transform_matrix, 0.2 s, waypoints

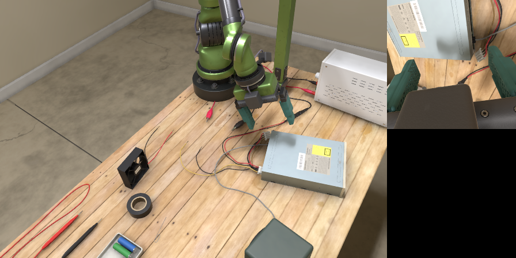R 174 291 883, -12 37 -92, 28 -88 -38, 94. Camera 704 532 1444, -51 -49 -71, -61 79 -11
matrix: 0.952 0.285 -0.117 0.174 0.308 -0.878 0.366 0.291 0.002 -0.384 -0.923 0.883; gripper: 0.094

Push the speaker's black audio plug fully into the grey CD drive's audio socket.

done
